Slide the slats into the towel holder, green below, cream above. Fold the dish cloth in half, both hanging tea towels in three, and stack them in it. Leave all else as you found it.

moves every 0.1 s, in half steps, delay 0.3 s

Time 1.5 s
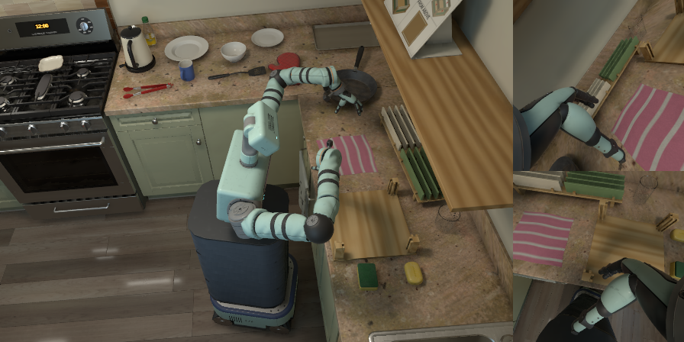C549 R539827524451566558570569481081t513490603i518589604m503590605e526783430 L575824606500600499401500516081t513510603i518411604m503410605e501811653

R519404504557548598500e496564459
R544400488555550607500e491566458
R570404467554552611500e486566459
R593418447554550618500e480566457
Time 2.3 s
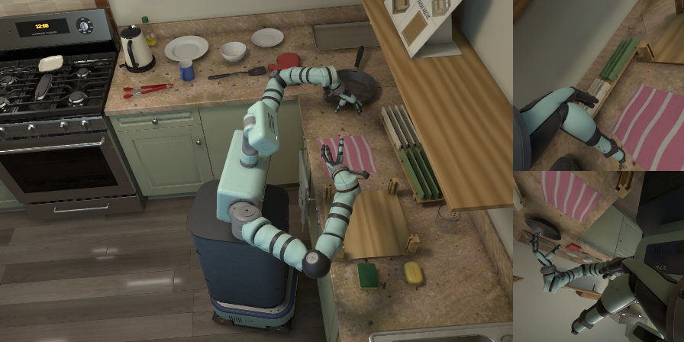C549 R552789525515451586446568549081t513490603i518589604m503590605e522806413 L575824606500600499401500516081t513510603i518411604m503410605e501811653

R613540363553540620500e458554466
R605552341546548605500e449544464
R586560319536556592500e443534462
R556568312523556585500e439526464
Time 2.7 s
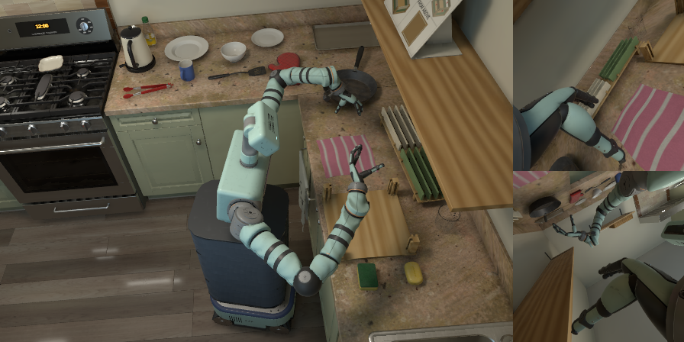C549 R581787502580473553441479578081t513490603i518589604m503590605e515818404 L575824606500600499401500516081t513510603i518411604m503410605e501811653

R519572322516548582500e438520469
R485570341512538577500e438512473
R458566366511526571500e438502476
R437554395509516567500e443494479
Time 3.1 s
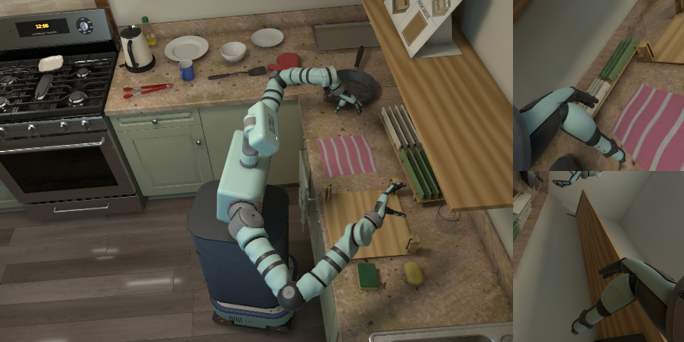C549 R601803463594530517507435576081t513490603i518589604m503590605e502824396 L575824606500600499401500516081t513510603i518411604m503410605e501812653

R423542417507508560500e448490483
R417528437507500553500e452488487
R415514453505492546500e462484491
R416504465504488541500e465482494
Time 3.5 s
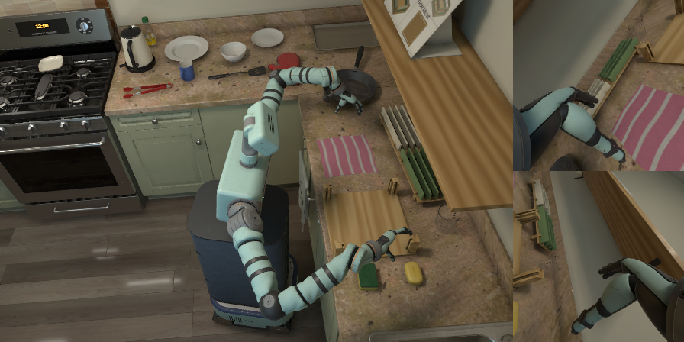C549 R592819433567574505555446564081t513490603i518589604m503590605e488825390 L575824605500600499401500516081t513510603i518411604m503410605e501811653

R421496475505488534500e471482496
R428492483502486527500e475488496
R437490487500486523500e484486498
R447488490501486518500e488486499 L499498502
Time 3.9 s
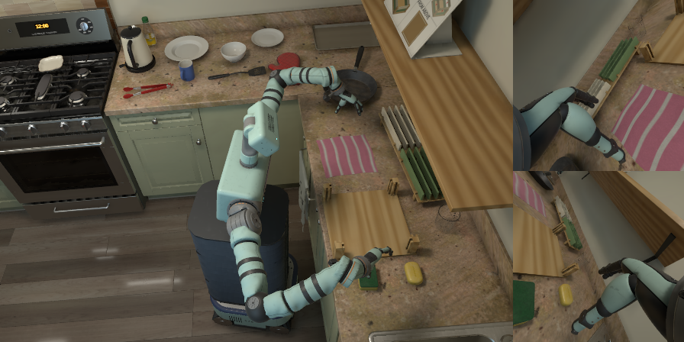C549 R573824422537592511568465564081t513490603i518589604m503590605e478821388 L575824605500600499401500516081t513510603i518411604m503410605e501811653

R459488492500488513500e493488500
R469492494500492510500
R480490497501494506500
R488494499
